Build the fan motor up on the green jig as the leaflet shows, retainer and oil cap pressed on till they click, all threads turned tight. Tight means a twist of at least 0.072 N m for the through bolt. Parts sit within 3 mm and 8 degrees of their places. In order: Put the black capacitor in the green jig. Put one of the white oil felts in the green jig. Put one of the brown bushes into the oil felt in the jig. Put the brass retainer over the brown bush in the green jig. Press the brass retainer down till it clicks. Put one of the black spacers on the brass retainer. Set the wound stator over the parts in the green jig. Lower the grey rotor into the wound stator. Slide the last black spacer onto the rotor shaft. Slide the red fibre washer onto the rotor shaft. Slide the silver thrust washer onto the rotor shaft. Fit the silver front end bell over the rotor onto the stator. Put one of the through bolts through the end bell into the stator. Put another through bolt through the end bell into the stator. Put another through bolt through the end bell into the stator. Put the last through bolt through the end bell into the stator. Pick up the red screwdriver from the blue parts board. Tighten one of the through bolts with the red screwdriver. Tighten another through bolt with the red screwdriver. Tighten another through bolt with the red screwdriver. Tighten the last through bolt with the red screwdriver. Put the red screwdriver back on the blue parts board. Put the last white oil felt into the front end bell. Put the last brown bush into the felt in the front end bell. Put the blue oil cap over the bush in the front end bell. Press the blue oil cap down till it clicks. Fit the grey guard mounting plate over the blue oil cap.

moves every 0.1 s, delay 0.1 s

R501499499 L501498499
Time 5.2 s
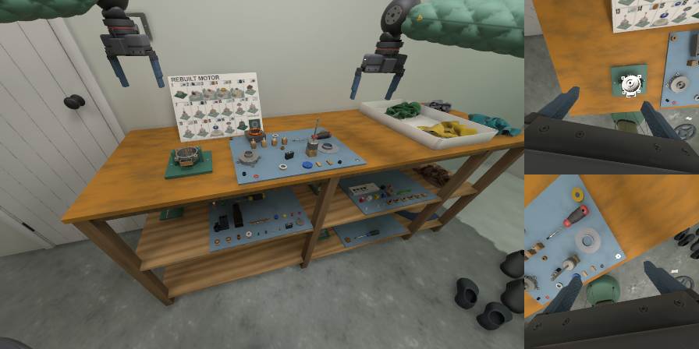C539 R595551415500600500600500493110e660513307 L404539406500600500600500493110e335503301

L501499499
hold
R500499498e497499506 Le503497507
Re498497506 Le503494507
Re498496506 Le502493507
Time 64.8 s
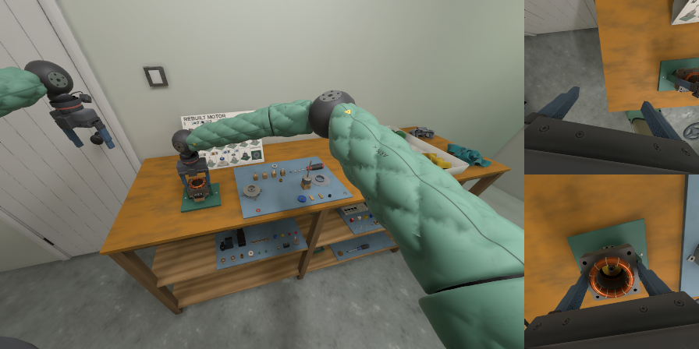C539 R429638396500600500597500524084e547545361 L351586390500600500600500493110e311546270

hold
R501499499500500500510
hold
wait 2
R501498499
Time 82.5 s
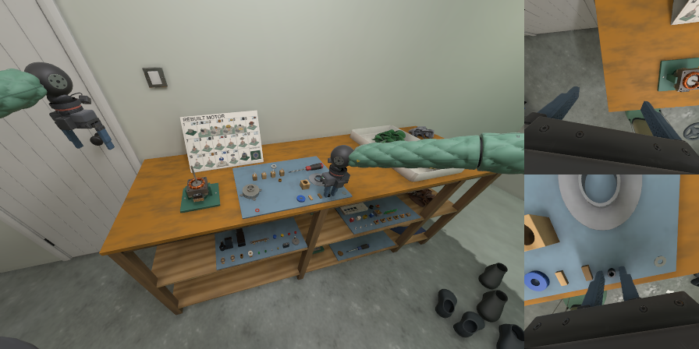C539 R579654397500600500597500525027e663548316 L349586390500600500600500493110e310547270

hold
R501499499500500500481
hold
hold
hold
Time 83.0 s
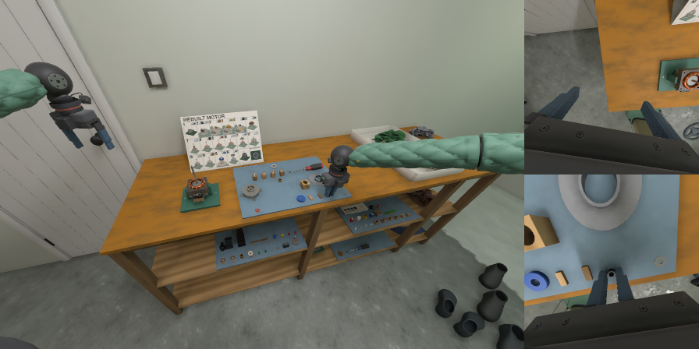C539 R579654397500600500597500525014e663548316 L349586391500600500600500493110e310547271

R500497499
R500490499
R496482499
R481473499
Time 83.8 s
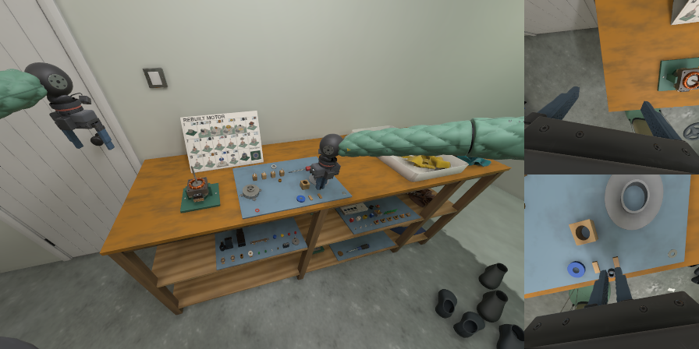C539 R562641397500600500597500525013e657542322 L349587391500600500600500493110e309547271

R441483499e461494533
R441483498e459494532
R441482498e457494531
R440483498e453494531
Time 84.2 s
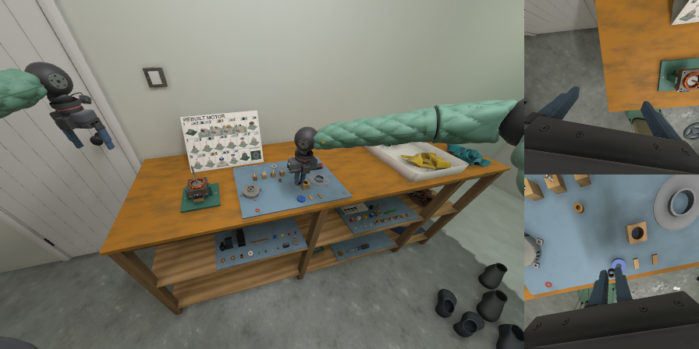C539 R538635397500600500597500525013e643538334 L349587390500600500600500493110e310547270

R439483499e451495530
R439482499e450496528
R440482498e449497526
R440482498e447497524
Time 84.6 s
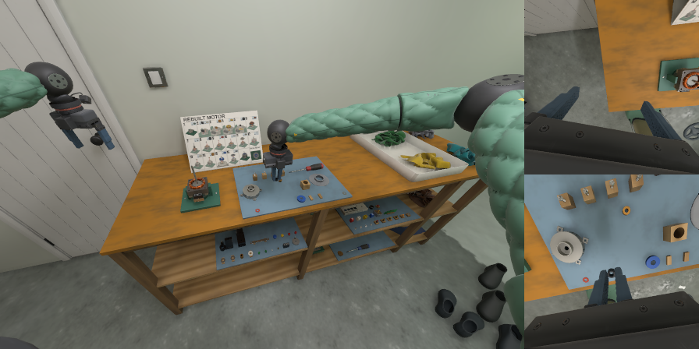C539 R512628397500600500597500524013e625534345 L350587390500600500600500493110e310547270

R440483498e444498523
R439483498e443499521
R440483498e444498518
R440483498
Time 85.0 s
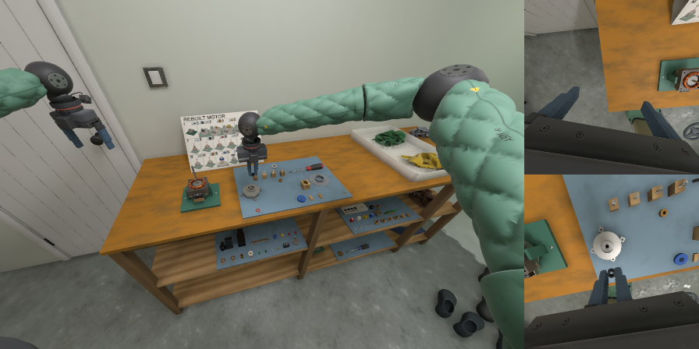C539 R487622396500600500597500525013e604531353 L350587390500600500600500493110e310547270

R441482498
R440482498
R441483499e439502509
R441483498e438501506
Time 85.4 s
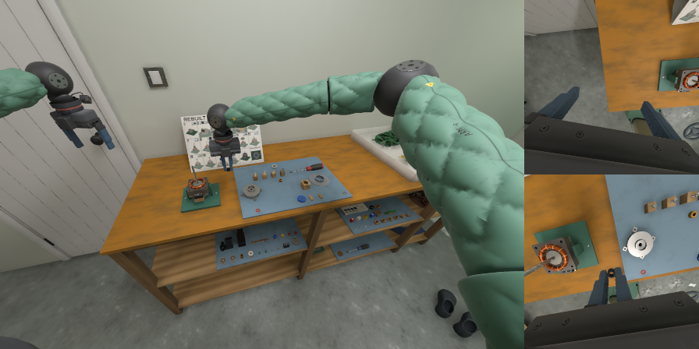C539 R462615396500600499597500525013e583529358 L350587390500600500600500493110e311547270

R441482498e438503504
R443483498e439505502
R448485498e442506500
R462490498
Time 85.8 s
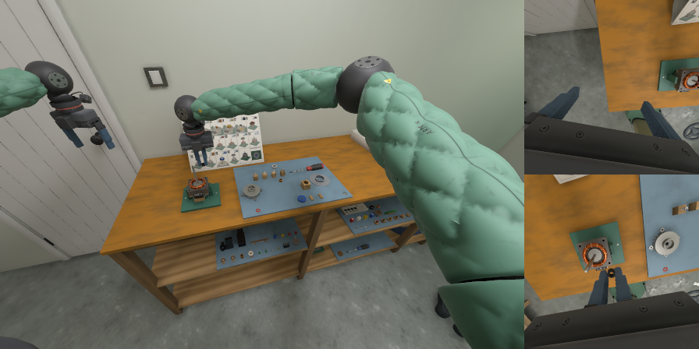C539 R438608396501600499597500525013e560528359 L350587390500600500600500493110e311546270

R478495499
R492499500
R499499499
hold
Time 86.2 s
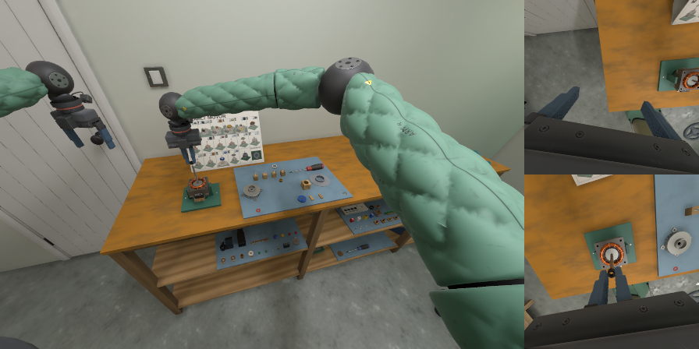C539 R429607396500600500597500525013e550528359 L351587390500600500600500493110e312546271

hold
hold
hold
R501501499
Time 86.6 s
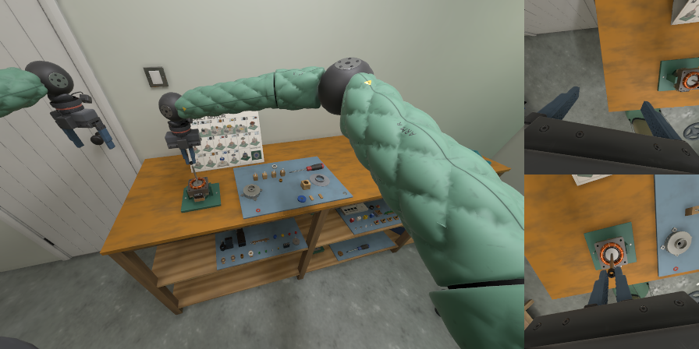C539 R429607396500600500597500525013e549528359 L351587390500600500600500493110e311546270

R501504499
R502505499
R501503499
R501503499
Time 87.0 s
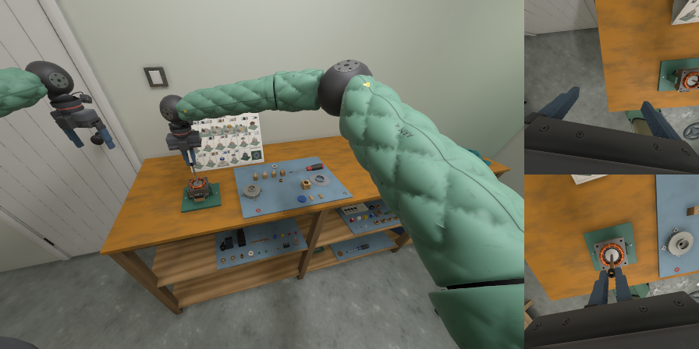C539 R429609396500600500597500525013e549530359 L351587390500600500600500493110e311546270

R501503498
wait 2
R501498499
hold
R501499499
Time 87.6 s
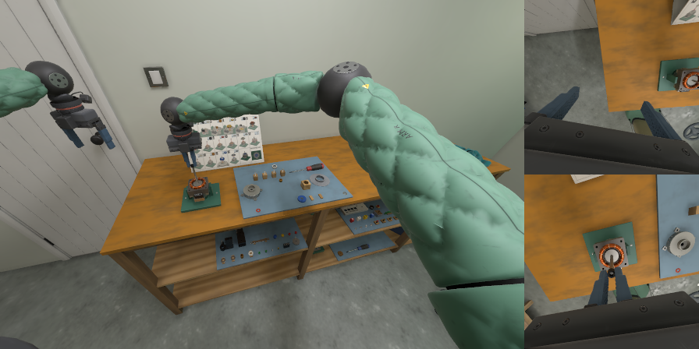C539 R429611396500600500597500525013e549530359 L351587390500600500600500493110e311546270

R501506499
R501514499
R501522499
R501526499
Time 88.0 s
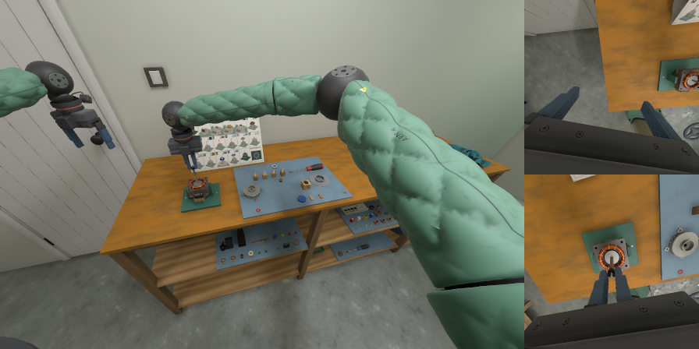C539 R429615396500600500597500525013e549532359 L351587390500600500600500493110e311546270

R501528498
R501528498e489520502
R501524498
R501519499500500500510
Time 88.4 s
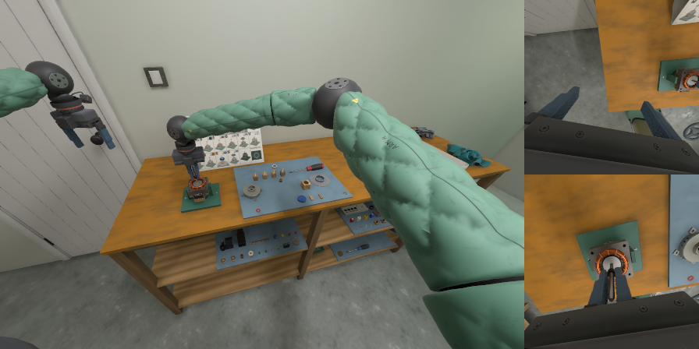C539 R429627396500600500597500525013e548538360 L351587390500600500600500493110e311546270

R501510499500500500509
R501502499
hold
hold
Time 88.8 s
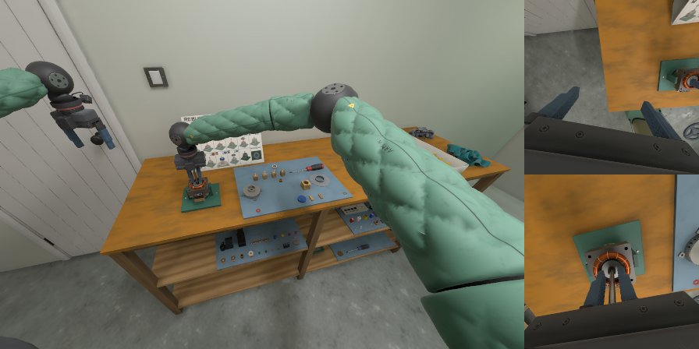C539 R429631396500600500597500525022e547541361 L351587390500600500600500493110e311546270

hold
hold
R501489499
R501477499
R501458499
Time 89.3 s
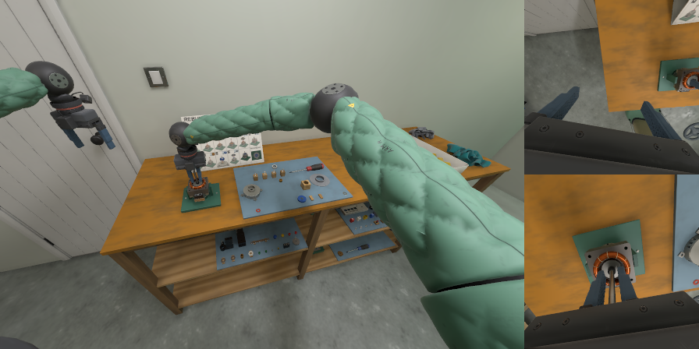C539 R429630396500600499597500525022e547541361 L351587390500600500600500493110e311546270

R502443498
R505435497e500472494
R511437496e503472494
R528454491e521478496
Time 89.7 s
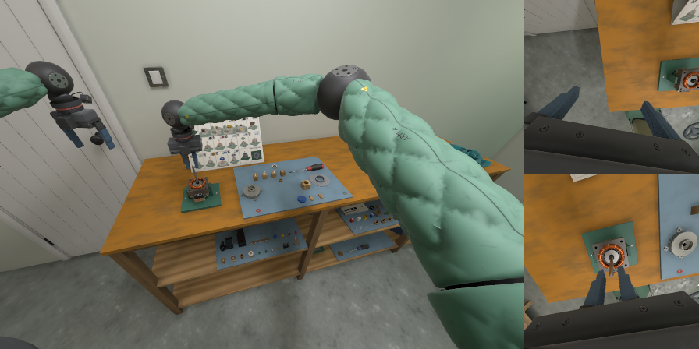C539 R430610395500600500597500525022e550530359 L351587390500600500600500493110e311546270

R546477486500500500505
R556503483
R557522482
R555534482e543515501
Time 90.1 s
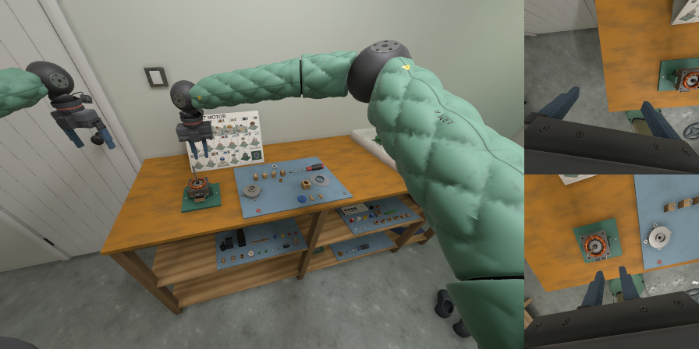C539 R446599391500600500597500525027e567521357 L351587390500600500600500493110e312546271

R553536482e542515499
R554537482e542517498
R555538482e542520497
R555537482e542520495
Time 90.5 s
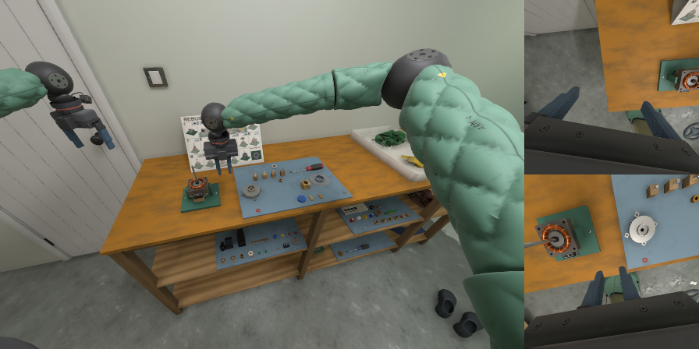C539 R467613384500600500597500525027e587525356 L350587390500600500600500493110e311546270

R553536483e539520494
R549539484e536522494
R542541486e527524496
R527536490e513523500
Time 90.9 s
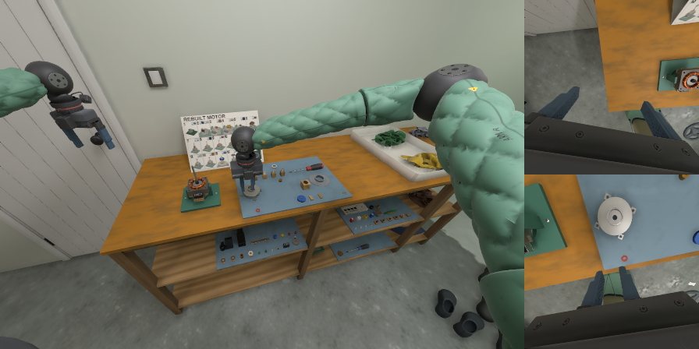C539 R488629378500600500597500525027e606532353 L350586390500600500600500493110e310546270

R513526495e504517502
R503512498
hold
R501498499
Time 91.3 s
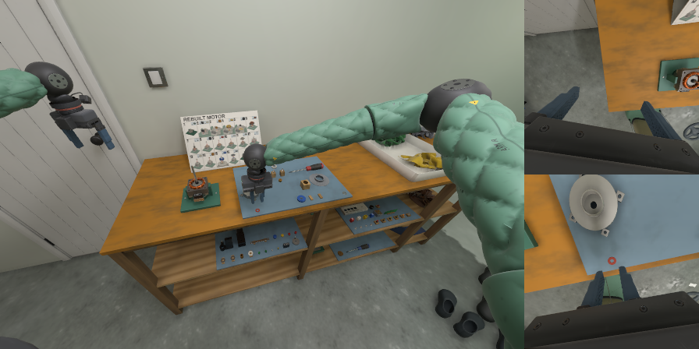C539 R495641375500600500597500525027e610538352 L350587390500600500600500493110e310547270

hold
hold
hold
R501504499
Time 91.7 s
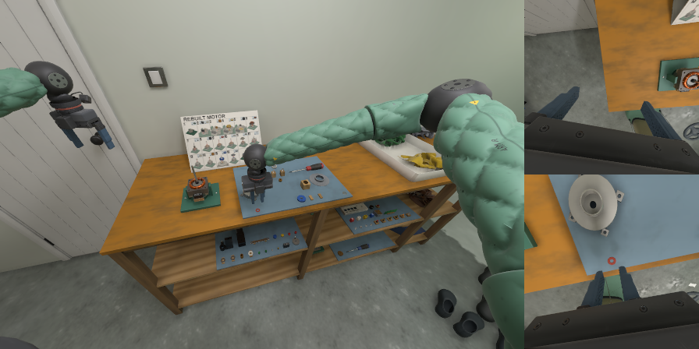C539 R495641375500600500597500525027e611537352 L350586390500600500600500493110e311546270

R501511499
R501520499
R501526499
R501526499
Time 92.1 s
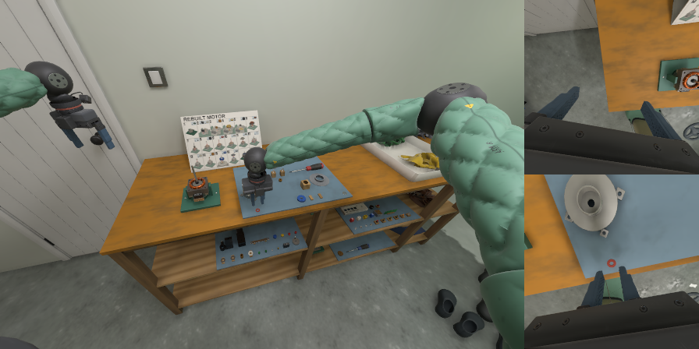C539 R495646375500600500597500525027e610540353 L350586390500600500600500493110e311546271

R501520500
R501513499
R501508499
hold
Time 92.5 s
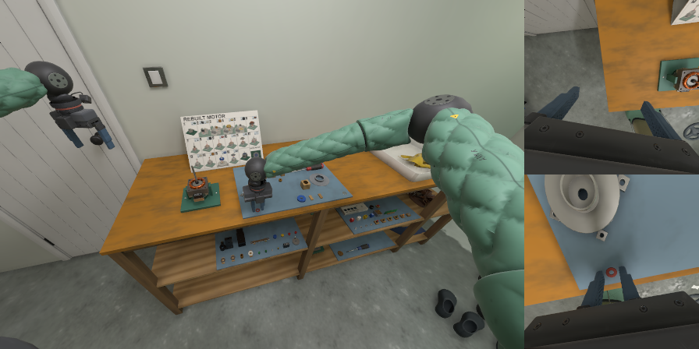C539 R496655375500600500597500525027e609546354 L350586390500600500600500493110e310546270

hold
hold
hold
R500501498500500500497
hold
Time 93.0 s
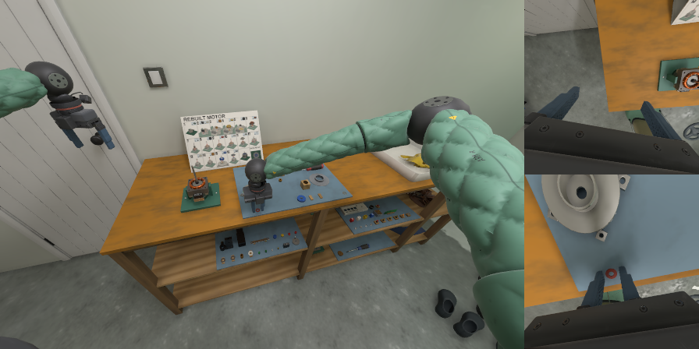C539 R496656376500600500597500525027e609547354 L350586391500600500600500493110e311546271

R501501499500500500497
R501501499
R501501499500500500497
hold
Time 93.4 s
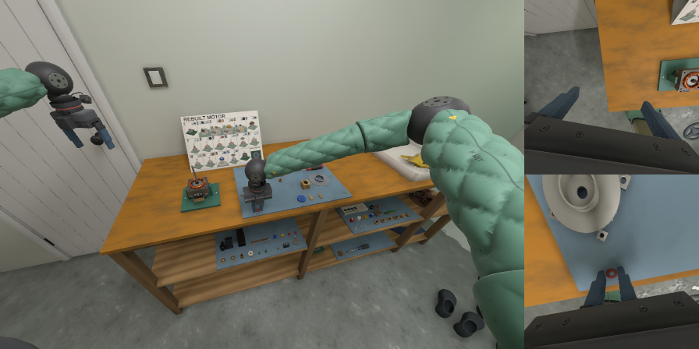C539 R495656376500600500597500525022e609547354 L350586391500600500600500493110e311546271

R501501499500500500497
hold
hold
R501501499500500500496
R501501499500500500509
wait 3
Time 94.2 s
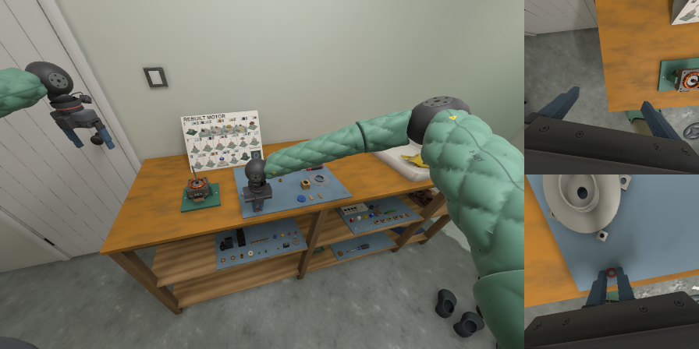C539 R495656376500600500597500525018e609547354 L350586391500600500600500493110e311546271

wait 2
R501492498e497496501
R501482498
R499463499
R495450501
R482447505e486475501
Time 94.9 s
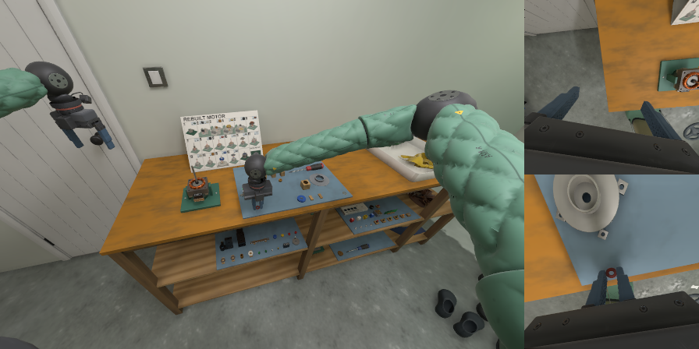C539 R495649375500600500597500525018e609542353 L350587390500600500600500493110e311546270

R468451509
R455460512
R449467515
R446471516e446496513
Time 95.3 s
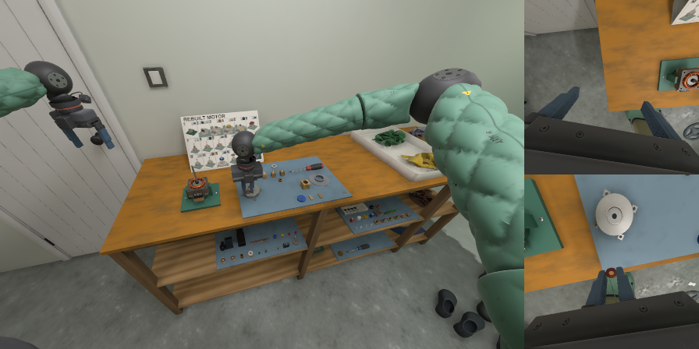C539 R483629379500600500597500525018e601532355 L350586391500600500600500493110e310546271

R446472516e444496511
R446472516e443497509
R446473515e443500507
R447473515e443501505
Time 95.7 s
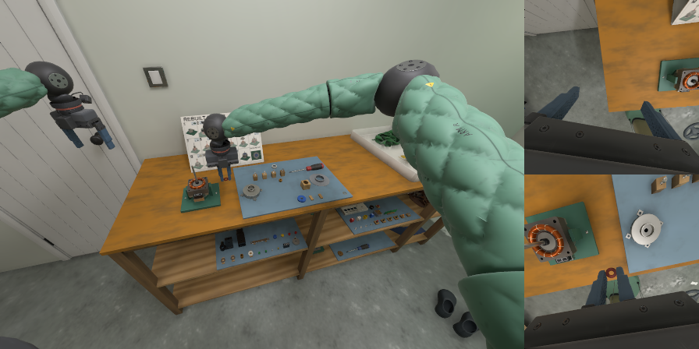C539 R461618386501600499597500525018e580529358 L350587390500600500600500493110e311546270

R446474515e441502503
R447476515
R453481514
R467492509
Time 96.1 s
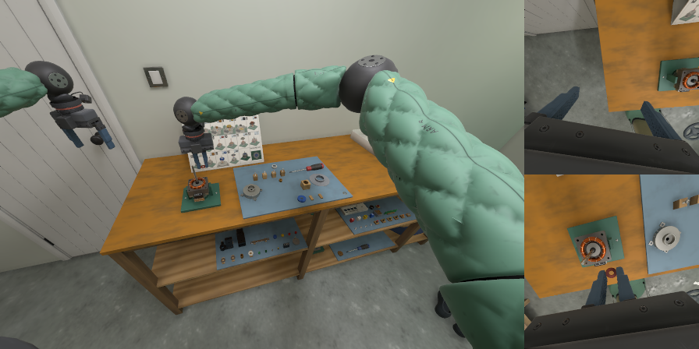C539 R439608393501600499597500525018e559528359 L350587390500600500600500493110e311546270

R484504504
R496506501
hold
hold
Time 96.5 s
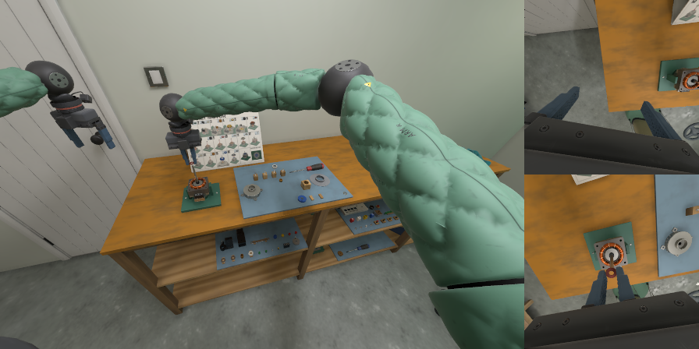C539 R429608396500600500597500525018e550530359 L351587390500600500600500493110e312546270

R501499499
hold
R501502498
R502504498
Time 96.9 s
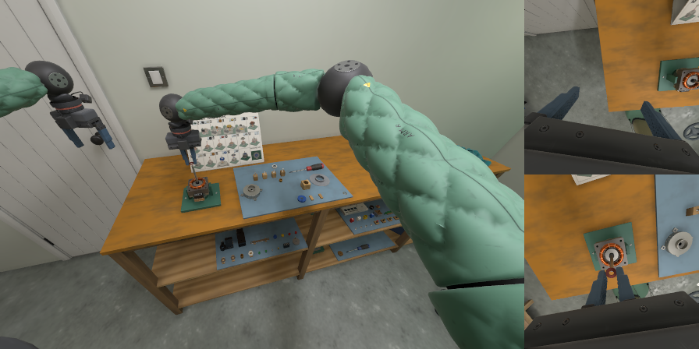C539 R429608396500600500597500525018e549530359 L351586390500600500600500493110e311546270

R502505498
R501504499
R501503499
R501504499
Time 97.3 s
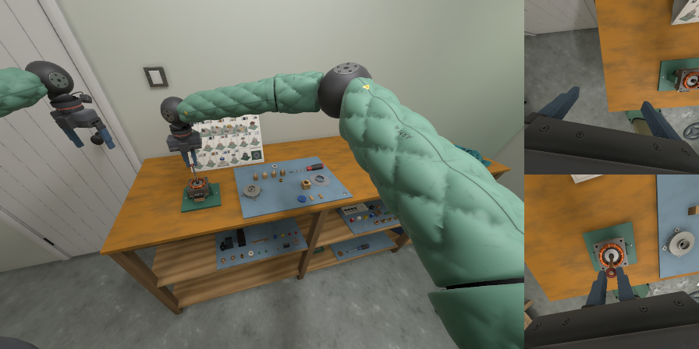C539 R429611396500600500597500525018e550531359 L351586390500600500600500493110e311546270

R501508498
R501514498
R501520499
R501524499
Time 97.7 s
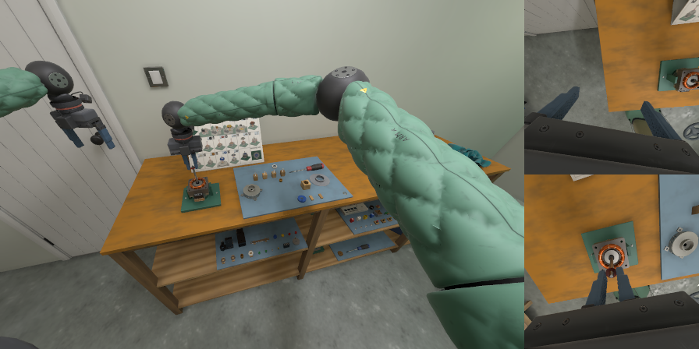C539 R429615396500600500597500525018e549533360 L351586390500600500600500493110e311546270

R501526499e489519502
R501526499
R501522498
R501518498501500500510
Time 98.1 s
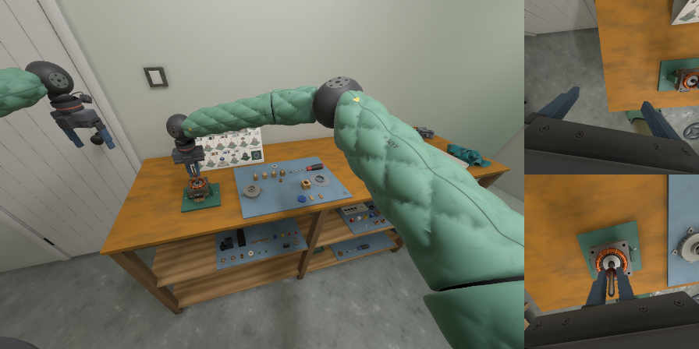C539 R429626396500600500597500525018e548539360 L351587390500600500600500493110e311546270

R501508499501500500509
hold
hold
hold
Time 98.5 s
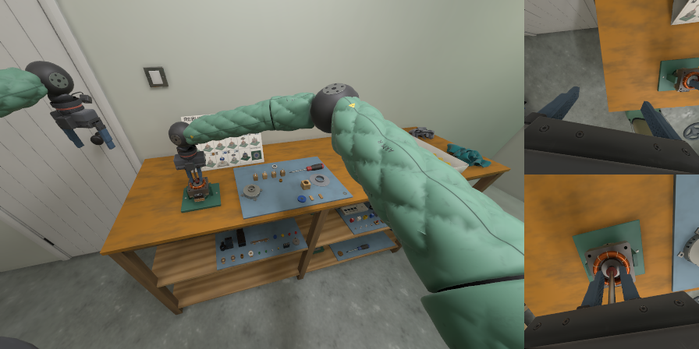C539 R429631396500600500597500525028e548541361 L351587390500600500600500493110e311546270

hold
R501499499
hold
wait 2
R501489498
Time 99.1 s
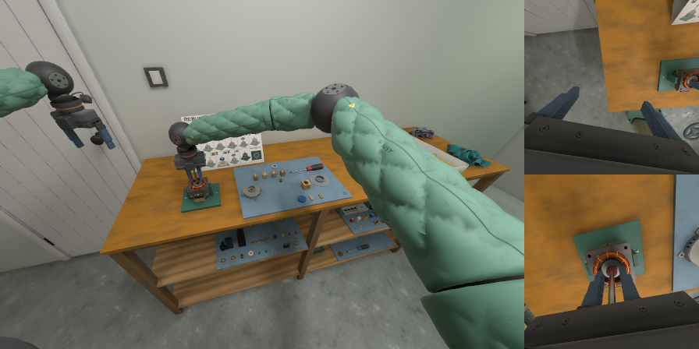C539 R429631396500600500597500525027e547541361 L351587390500600500600500493110e311546270

R501478498
R501461499
R502447499
R506438499e501475495
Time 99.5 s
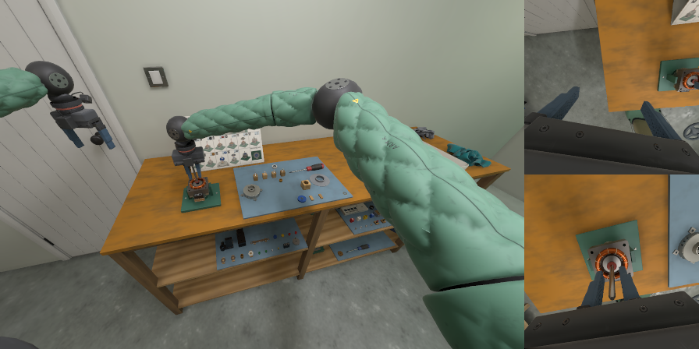C539 R429623395500600500597500525027e548537360 L351587390500600500600500493110e311546270

R514439500e507475495
R532454501e522481497
R550473501e539488498
R561492502e548497499
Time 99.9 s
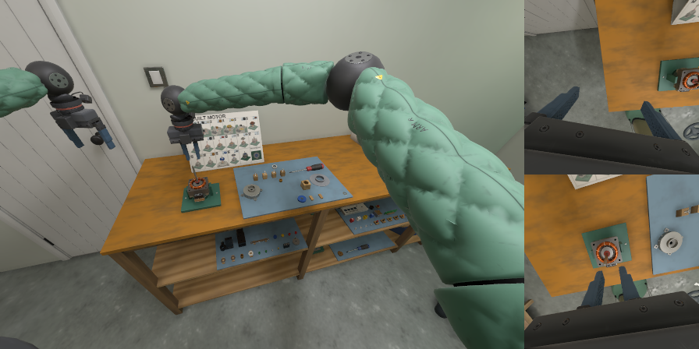C539 R435600396500600501597499525027e556525358 L351587390500600500600500493110e312546271

R564505502e548506500
R563513501499500500500e548510499
R563516501e548511497
R563517500e548512495
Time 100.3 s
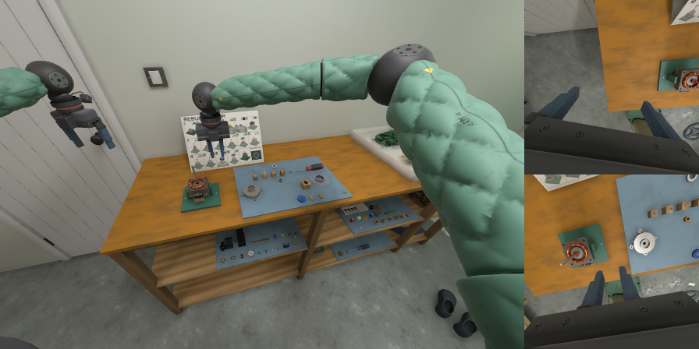C539 R460601397500600501597500525027e579523357 L350586390500600500600500493110e311546270

R562517501e547513493
R563516501e546513491
R564517501e546514489
R562516501e543514488
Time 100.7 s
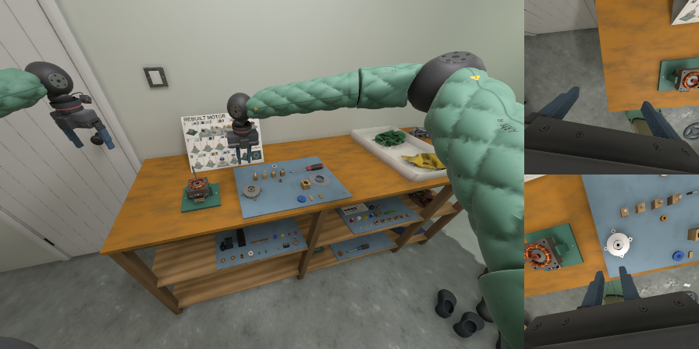C539 R485608398500600500597500525027e602526352 L350587390500600500600500493110e311547270

R562517501e543514486
R563517501e542514484
R563516502e541513482
R563516501
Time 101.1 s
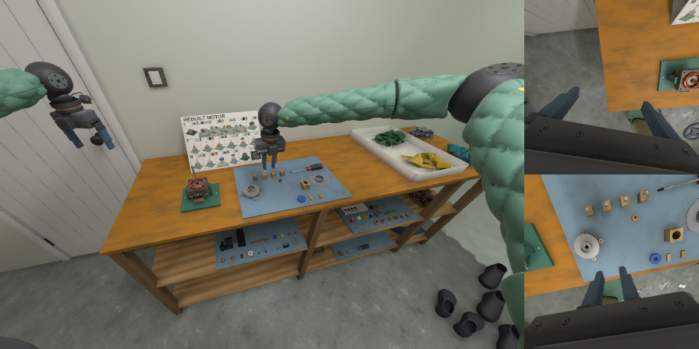C539 R510616399500600500597500525027e622530345 L350587390500600500600500493110e310547270

R561515501
R563517501
R562517502e534513478
R563517501e532512477
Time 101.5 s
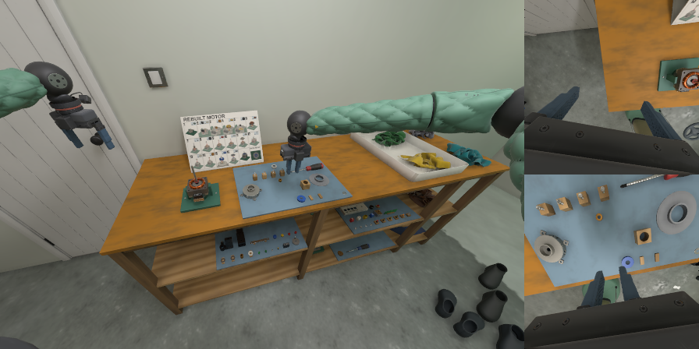C539 R536623400500600500597500525027e641535335 L350586390500600500600500493110e310547270

R563516501e531511476
R562516501
R563516502
R564517501
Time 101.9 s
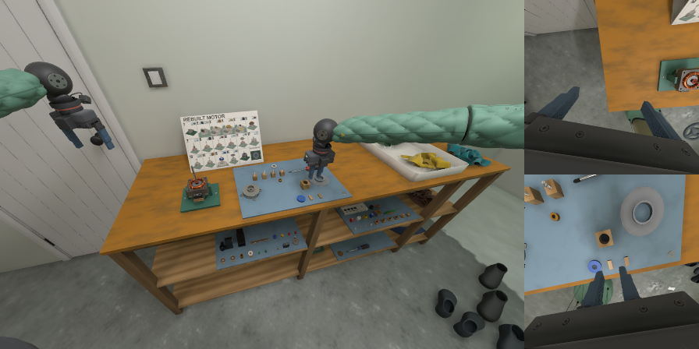C539 R561630401500600500597500525027e655539323 L349586390500600500600500493110e310547270

R562516501e523511476
R561516501e520510478
R555514501e516511482
R544512501e511511488
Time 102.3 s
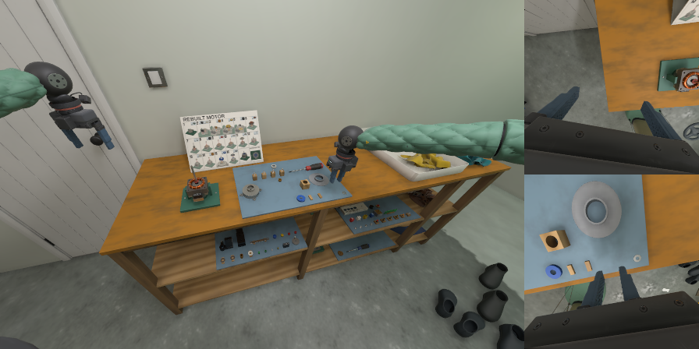C539 R586637402500600500597500525027e667544311 L349586391500600500600500493110e309547271

R529507500e506507493
R514502500e501503499
hold
hold
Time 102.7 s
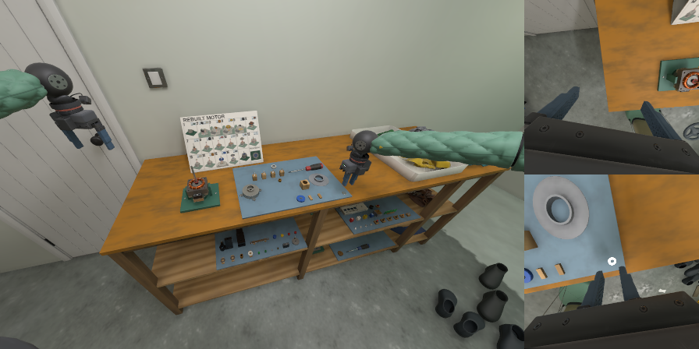C539 R599641402500600500597500525027e671547305 L349587391500600500600500493110e309547271

hold
R501505498
R501511498
R501521499
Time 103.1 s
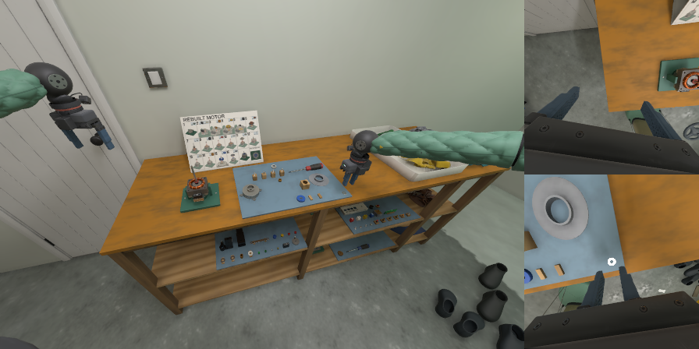C539 R599642402500600500597500525027e672547305 L349587391500600500600500493110e310547271

R500526499
R500527499
R500520499
R501513498
